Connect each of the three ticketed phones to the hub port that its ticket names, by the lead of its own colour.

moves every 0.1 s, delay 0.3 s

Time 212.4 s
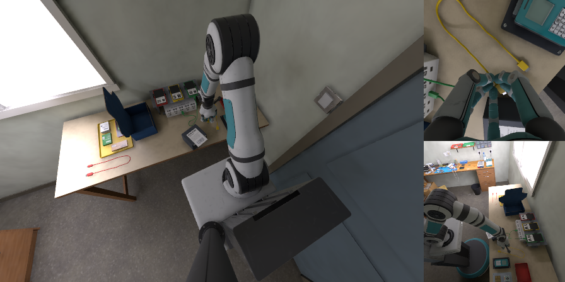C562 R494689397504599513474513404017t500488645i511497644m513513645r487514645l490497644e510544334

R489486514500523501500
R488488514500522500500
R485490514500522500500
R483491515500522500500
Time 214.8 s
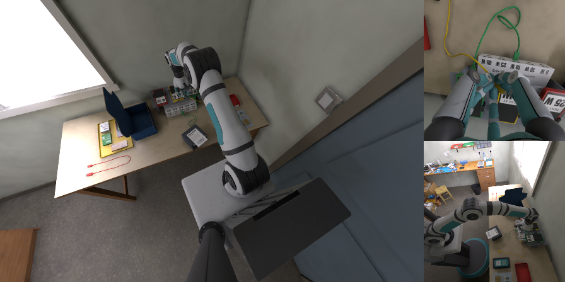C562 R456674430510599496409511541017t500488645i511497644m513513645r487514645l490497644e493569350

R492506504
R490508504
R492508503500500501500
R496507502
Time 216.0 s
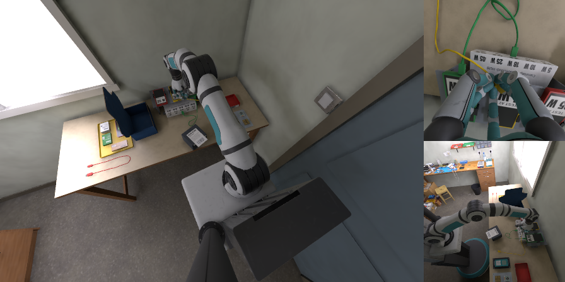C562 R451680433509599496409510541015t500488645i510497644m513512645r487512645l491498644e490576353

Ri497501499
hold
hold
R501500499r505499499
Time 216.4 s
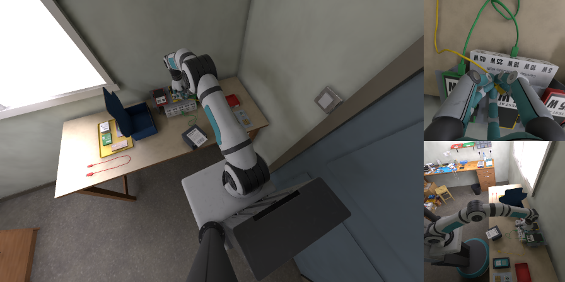C562 R452681433509600496409510541015t500488646i510497644m513511645r488512645l491498644e490576353

R501498499l503500499
R501494497500503500500
R500492495500506500500r505498498
R499494491500512500500
R497497487500518500500
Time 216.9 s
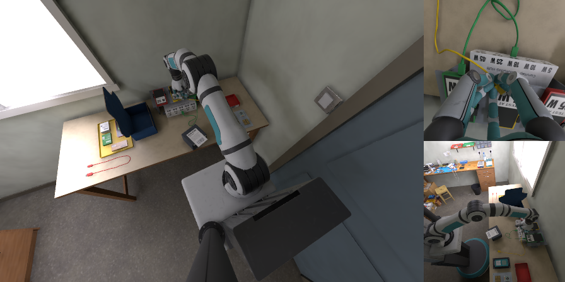C562 R452680432509599496409510541015t500488646i509498644m512511645r487512645l491498644e490576353

R496499486500521500500t500503499
R497500485499521499500
R497500485499521499500
R496500485500521500500t500497501i504498502m495500502r506498500l495498502
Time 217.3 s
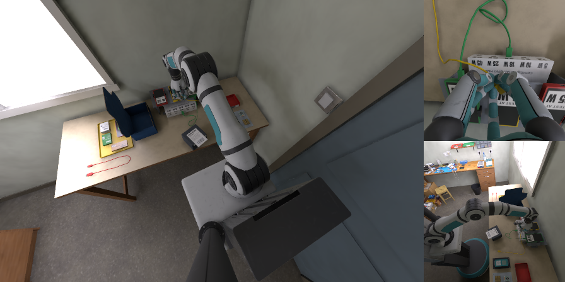C562 R450679428508599494420510559015t500488646i509498644m512512645r487512645l491498644e490573351

R496500485500521500500r507497500
R497500486500521500500m493499501r507498501l496498502
R497502489500519500500r508498499
R497505492499515500500m491498498r508498498
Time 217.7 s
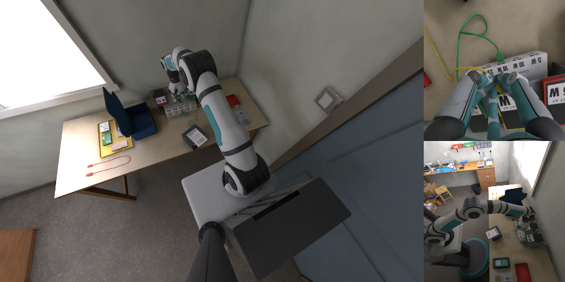C562 R448679423507599491439511579015t500488646i510498645m513512646r487512646l491498645e489570349

R498509497499509500500r509497497
R499510502500504501500m490499497r510497497
R500507502m489499496r510497496
Rr511497496
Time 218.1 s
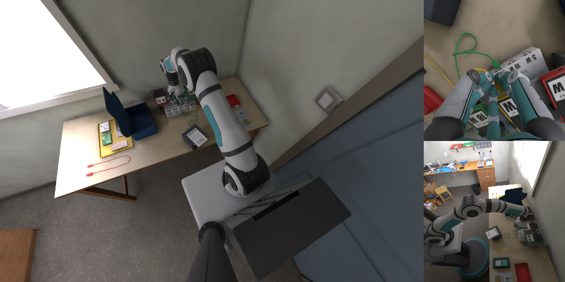C562 R446681418505599489465512593016t500486647i513496646m512512649r488512649l487496647e489570348

Rm488499496r512497495
Rm487499495r512497495
Rr513497494
Rm486499495
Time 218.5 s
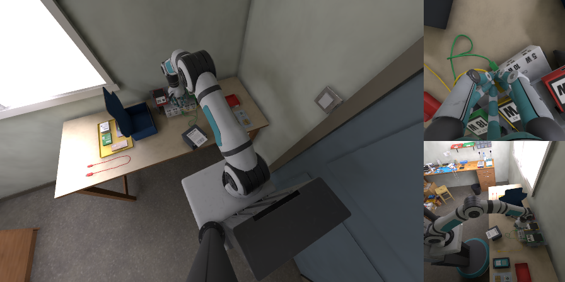C562 R445684419504599489467512594016t500486647i513496646m512511648r488512649l487496647e488571349

Rm485499495r514497494
Rm485499494r515497493
Rm484499494
Rr516497493
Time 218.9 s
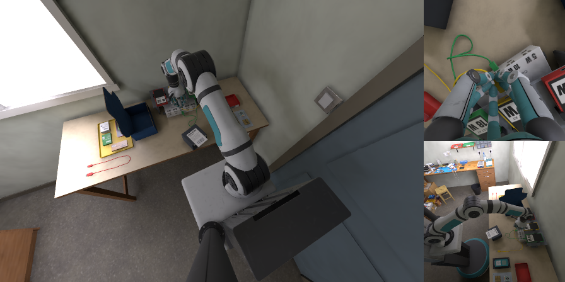C562 R445684419504599489466512593016t500486647i513496646m512511648r488512648l487496647e488571349

Rm483499494
Rm482499493r517497493
R501498502498501499500
R501497505495502499500m481499493r518497492
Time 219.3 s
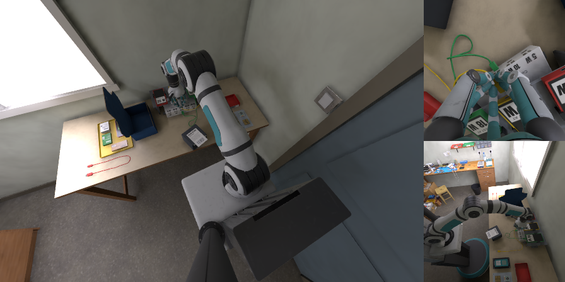C562 R446684419504599489466512593015t500486647i513496646m512511647r488512647l487496647e488571349

R500498506495502499500r519497492
R500499504m480499492
R500498502m479499492r520497492
hold
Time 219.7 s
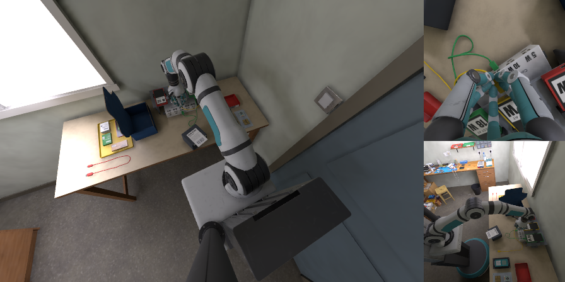C562 R445683420505599485468516593015t500486647i513496646m512511647r488512647l487496647e488574351

Rm478499492r521497491
Rm478499491r522496491
Rr522496490
Rm477499491r523496490
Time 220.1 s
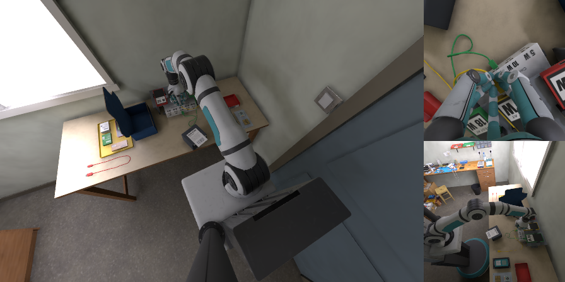C562 R445683421505598483469517593015t500486647i513496646m511512647r488512647l487496647e488576352

Rr524496490
Rm476498490r524496489
Rr525496489
R501500499m475498490r525495488
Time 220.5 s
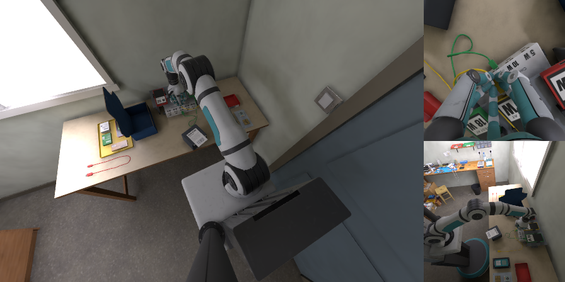C562 R445683421505598483469517593016t500486647i513496646m511512647r488512647l487496647e488576352

R500500499m475498489r526495488
Rm474498489
R501499500m474497489r527495487
R501499501m474497488
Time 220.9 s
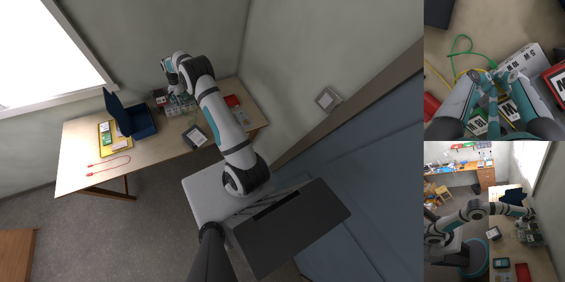C562 R445683421505598483469517593016t500486647i513496646m511512647r488512648l487496647e488576352

R500499502m473497488r528494486
Rr529494486
Rm472497488
Rm472497487r529495486
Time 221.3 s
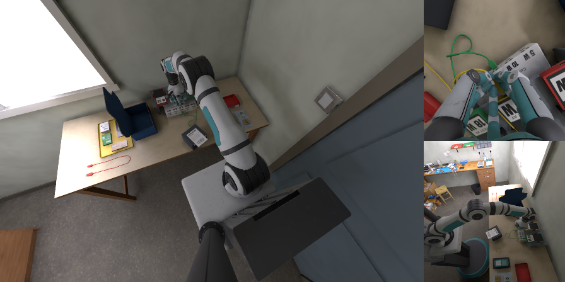C562 R444684421505598483469518593015t500486647i513496646m511512647r488512647l487496647e487577352

Rm471497487r530495485
hold
Rm471496486r531495484
Rm470496486
Rm470496485r532495484
Rm469496485
R502498500r532495483
R502498499m469496484r533495483
Rm468496484r533495482
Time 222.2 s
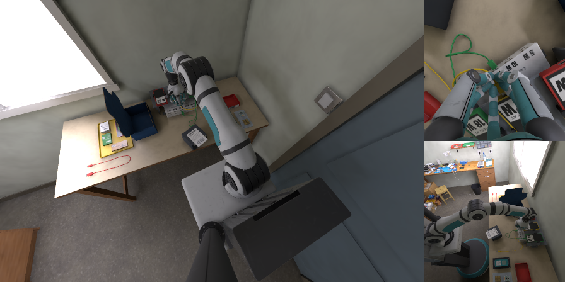C562 R444684421505598483469518593015t500486647i513496646m511512647r489511647l487496647e487577352

R501498498r534494482
R500498499m467496483
R500498500m467495483r535494481
R500499501
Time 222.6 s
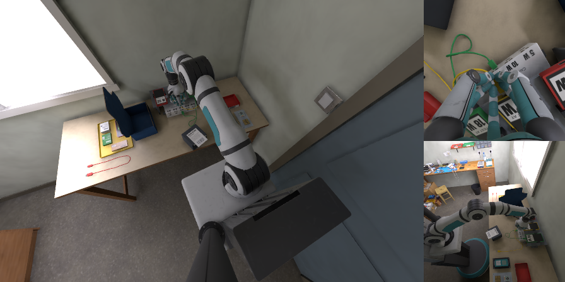C562 R445683421505598483469517593015t500486647i513496646m511512647r489511647l487496647e488577352

R501499502m466495482
R501499502r536495480
hold
Rm465495481
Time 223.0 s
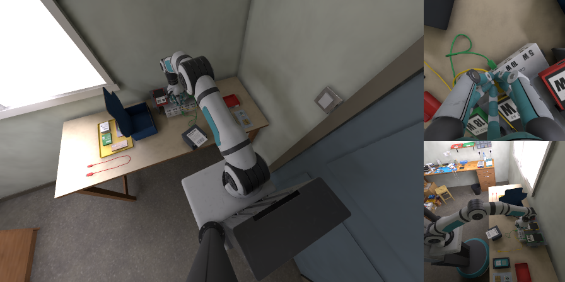C562 R444683421505598483469518593015t500486647i513496646m511512647r489511647l487496647e487577352

R501498501500500500500r537496480
hold
Rm464495480r537495479
hold
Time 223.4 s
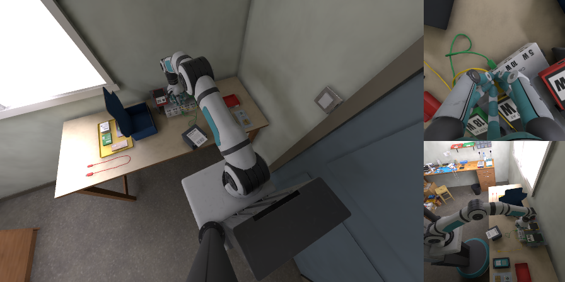C562 R444683422506598483469518593014t500486647i513496646m511511647r489511647l487496647e487578352

hold
R502499499m463495480
R502499497m463495479
R502498497
hold
R501498500r537495478
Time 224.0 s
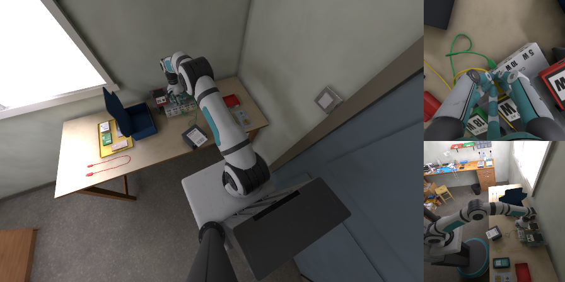C562 R444683421506598483469518593014t500486647i513496646m511511647r489511647l487496647e487577352

R501499501m463494479
R501499501r537494478
R501499501m463494478
R501498502
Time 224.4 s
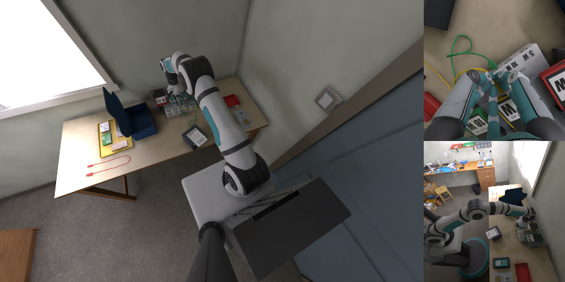C562 R444683421506598483469518593014t500486647i513496646m511511647r489510647l487496647e487577352

hold
R501499501
Rt500501500m462494478r537495479
hold
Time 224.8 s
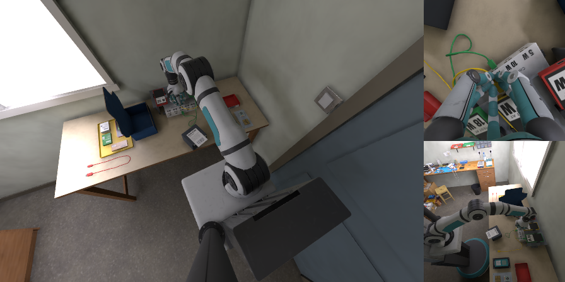C562 R444683422506598483469518593014t500485647i513496646m511510647r489510646l487495647e487578352

hold
Rt500501499
hold
Rm462494478r538495479
hold
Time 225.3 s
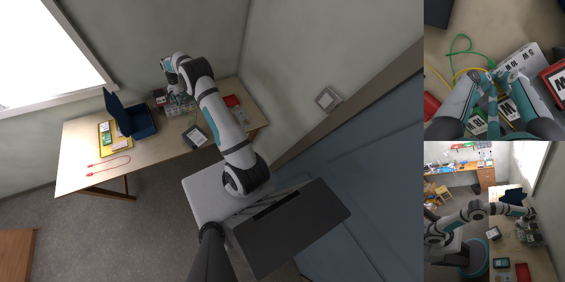C562 R444683422506598483469518593013t500486646i513496646m511510646r489510646l487495647e487578352

hold
R501498499
R502498497
R502498497m462494478
R502497498
R501498500
R501499501
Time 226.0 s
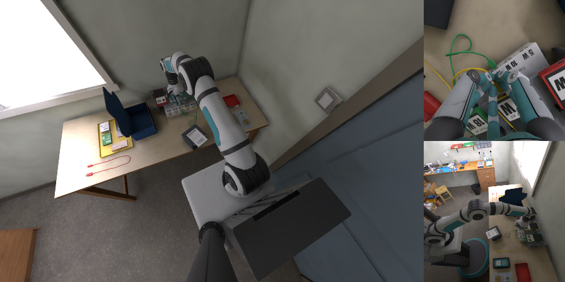C562 R444683421506598483469518593013t500486646i513495646m511510646r489510646l487495647e487577352

R501500502
hold
R501499501
R500498501
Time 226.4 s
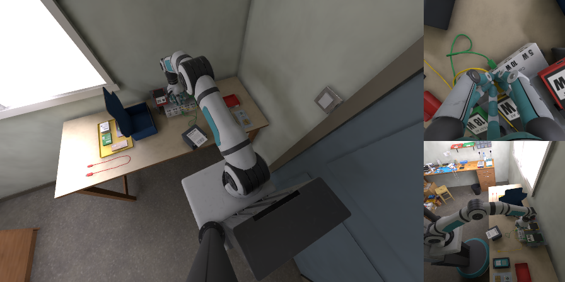C562 R444683421506598483469518593013t500486646i513495646m511510646r489510646l487495647e487577352

Rm462494478
hold
Rr538496479
hold
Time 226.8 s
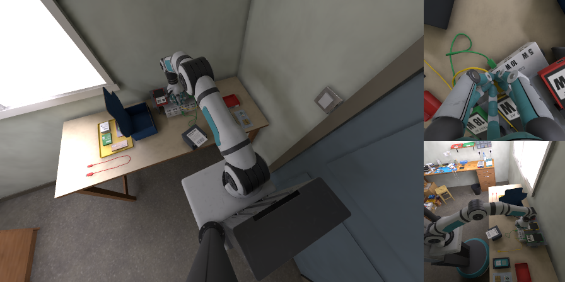C562 R444683422506598483469518593012t500486646i513495646m511509646r489509646l487495647e487578352

hold
R502499499r537496480
R503499497
Rm462494479
R502500498
R501500499
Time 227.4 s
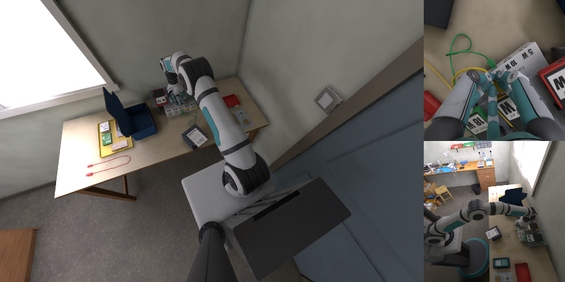C562 R444683422506598483469518593012t500486646i513495646m511509646r489509646l487495647e487578352

R501499501m462494478
hold
R501499501
R500499501
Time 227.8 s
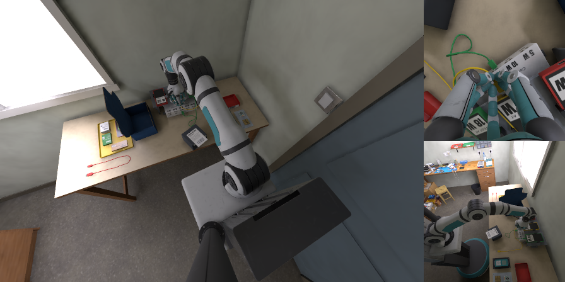C562 R444683421506598483469518593012t500486646i513495646m511509647r489509646l487495647e487577352

hold
hold
Rm463495478
hold
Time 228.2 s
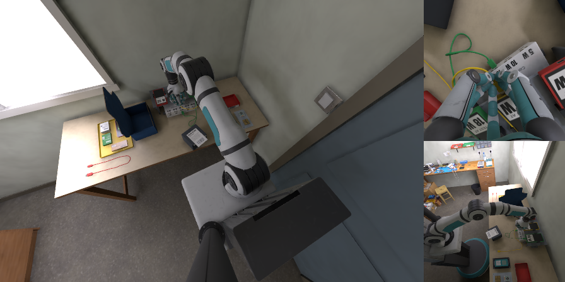C562 R444683422506598483469518593012t500486646i513495646m511509647r489509646l487495647e487578352

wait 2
Rt500499501
R501498501
R500498502m463496478r537497480
R500498502
R500498503
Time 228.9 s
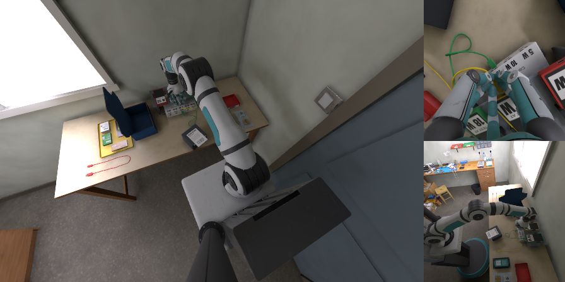C562 R444683422506598483469518593012t500486646i513495646m511509647r488509646l487495647e487578352

R499498504
R499498505m464497479r537497481
R499497506
hold
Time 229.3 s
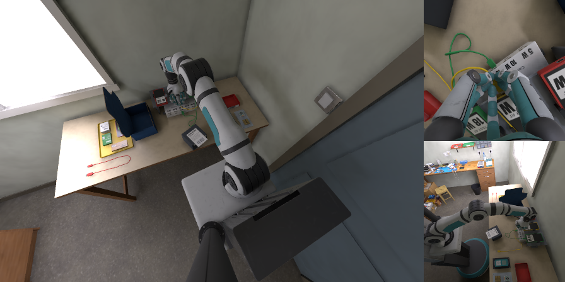C562 R444683423506598482469519593012t500486647i513495647m510508646r488508646l486495647e487580353

Rr536499482
Rt500501499m465499480
Rm465499481
hold
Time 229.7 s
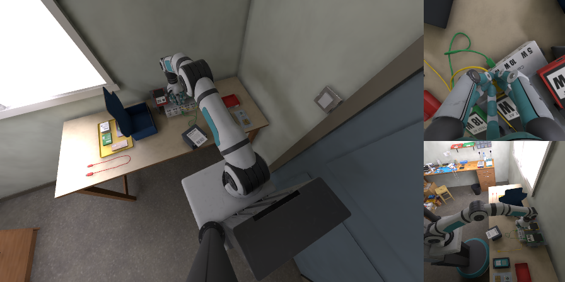C562 R443683423506598482469519593011t500485647i513494647m510507645r488507646l486494647e487581354

Rm465500482r536500483
R500497505502500501500t500502499
R500497505504499502500
R500497506506498502500m466501483r535501483
R499496506507498503500r535501484
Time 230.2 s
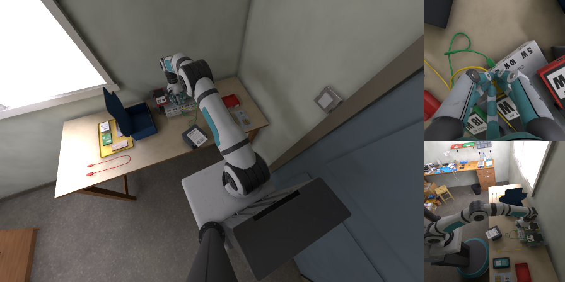C562 R443683423506598482469519593011t500485647i513494647m510507645r488506646l486494647e487581354

R499497507507498503500t500503499m466502484
R499496508507499503500r535502484
R498496509506499502500t500504499
R498495510505499502500m466503485r534503485
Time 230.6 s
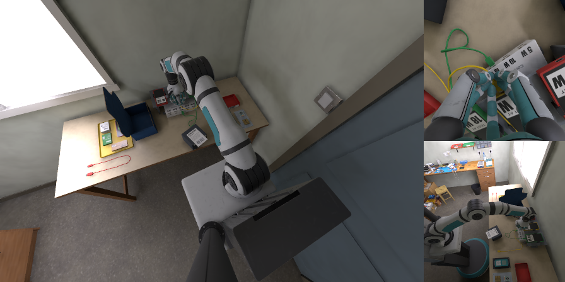C562 R443684424504599488466512593012t500485647i513494647m510507645r488506646l486494647e487577353

R497495511t500505498
Rm466504486r536505485
Rr534504486
Rt500499500m467505487r535506486
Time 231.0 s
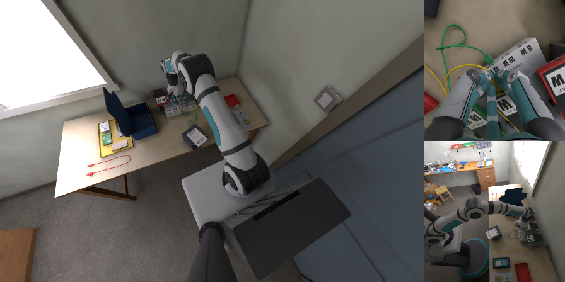C562 R443683426502600494465506593010t500485647i513494647m510507645r488506645l486493647e488574352

Rm467506487r535507486
hold
Rm468507488r535507487
Rr534508487
Rm468508488
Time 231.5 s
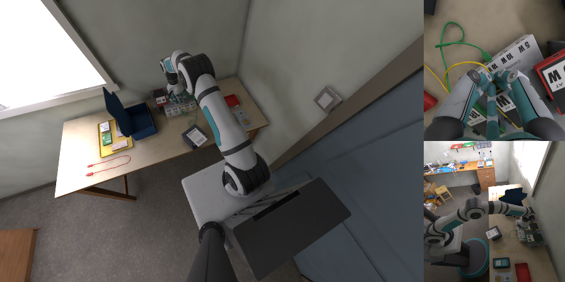C562 R443683426502600494464506593010t500486647i513494647m510506645r488506645l486493647e488574351

Rm468508489r532507488
Rm469509489r532508489
hold
R500500503t500496500i503501500m471513490r530511490l497501499
R501500501t500493500i507500500m474517491r527516490l494500499
R502500500t500491500i509499500m477521492r524520491l491499500
R502500499t500493500m477522492r524520492l493499500
R501500499m478521493r524520492
R501500499500500500500m478519495r524518494
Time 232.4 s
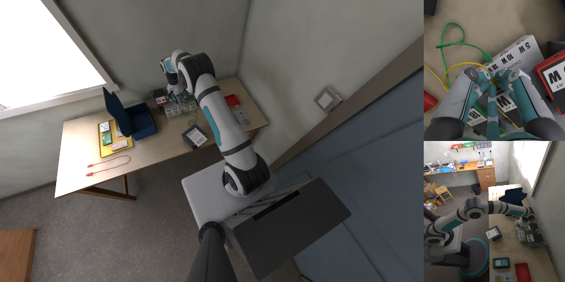C562 R443683425502600494465506593018t500480646i519494647m511511644r488511644l482493646e488573351

R502501498m478517495r524516494
R503502497499500500500m479514496r524513495
R503503495498500499500
R503503494497500499500m478510495r524508494
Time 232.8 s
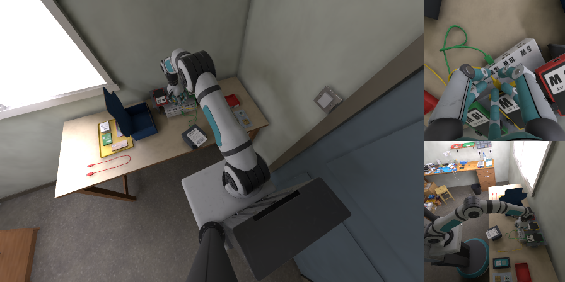C562 R444682423502600494465506593033t500476646i523493647m511522644r487522644l478492646e488571350

R504504492497500499500r525506493
R505505491497500498500m478503494r525503493
R504506491496500498500m478499493r525499491
R504506492m478495493r524494491
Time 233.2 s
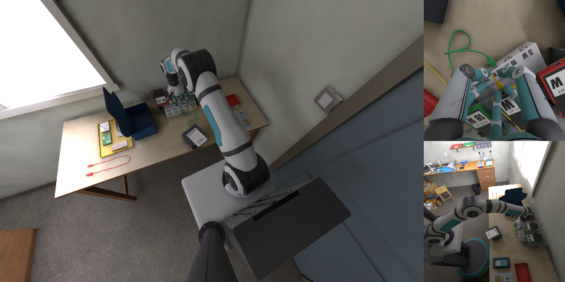C562 R445682420502600492465508593044t500476646i523493647m511531647r488531647l478492646e489569349

R503506493m478491492r524491490
Rm478488491r523488490
Rm477485489r522488489
Rm489483492r506497497
